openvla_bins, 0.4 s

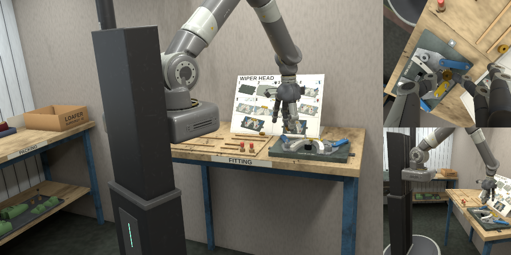R 403 -13 1451, 9 96 28, -9 -27 96, 20, tips 0 -23 176, 30 100 175, 0 21 177, -30 95 176. Base. Camera 523, -9 -96 -27

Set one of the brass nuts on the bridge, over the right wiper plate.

198 126 115 121 61 109 9 128 128 128 128 128 128 128 128 128 128 128 128 128 128 128
